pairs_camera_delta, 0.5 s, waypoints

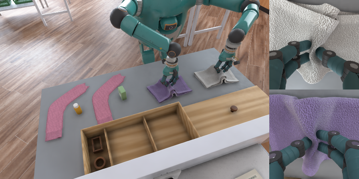R 197 -32 963, 6 66 75, 89 -37 26, 5, tips 0 -11 144, 12 11 146, -12 11 146. L 518 -114 1010, 4 65 75, -95 25 -17, 5, tips 0 10 145, 12 -12 147, -12 -12 147. Base. Camera 767, -5 -65 -75

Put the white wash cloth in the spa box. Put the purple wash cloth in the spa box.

R: position x=-16 y=-79 z=-108 rotation rx=+0.1 ry=+0.6 rz=+0.8 grip=-5 thumb thumb_x=+0 thumb_y=+8 thumb_z=-3 index index_x=+0 index_y=-6 index_z=-2 middle middle_x=+0 middle_y=-7 middle_z=-3 | L: position x=-18 y=-73 z=-109 rotation rx=+0.1 ry=-0.7 rz=-0.6 grip=-5 thumb thumb_x=+0 thumb_y=-12 thumb_z=-5 index index_x=+0 index_y=+10 index_z=-4 middle middle_x=+0 middle_y=+8 middle_z=-3 | base forward=+0 left=+0 turn_left=+0.0
